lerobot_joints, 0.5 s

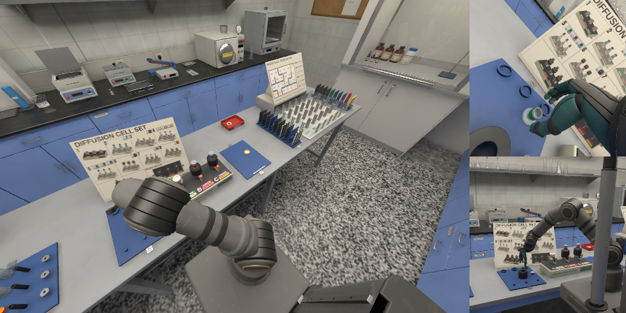R joints -52 38 -25 97 -17 16 51, 533 238 64, 0 0 -100, 100 0 0, 51, tips 13 8 104, 18 71 106, 4 71 105. Torso joints 575. Base. Camera 3 111 697, 54 -42 -73, -61 -79 0
{"j1.pos": -51.6, "j2.pos": 38.4, "j3.pos": -25.5, "j4.pos": 97.4, "j5.pos": -17.0, "j6.pos": 16.2, "j7.pos": 50.5, "grip.pos": 63, "thumb_x.pos": 12.6, "thumb_y.pos": 7.5, "thumb_z.pos": 104.4, "index_x.pos": 18.2, "index_y.pos": 71.0, "index_z.pos": 105.6, "middle_x.pos": 3.6, "middle_y.pos": 70.7, "middle_z.pos": 105.3, "t1.pos": 575.0, "forward.pos": 0.0, "left.pos": 0.0, "turn_left.pos": 0.0}

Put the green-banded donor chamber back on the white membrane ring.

{"j1.pos": -51.9, "j2.pos": 40.4, "j3.pos": -25.9, "j4.pos": 97.4, "j5.pos": -16.9, "j6.pos": 14.6, "j7.pos": 51.5, "grip.pos": 50, "thumb_x.pos": 12.6, "thumb_y.pos": 12.5, "thumb_z.pos": 104.4, "index_x.pos": 18.2, "index_y.pos": 67.0, "index_z.pos": 105.6, "middle_x.pos": 3.6, "middle_y.pos": 65.7, "middle_z.pos": 105.3, "t1.pos": 575.0, "forward.pos": 0.0, "left.pos": 0.2, "turn_left.pos": 0.0}
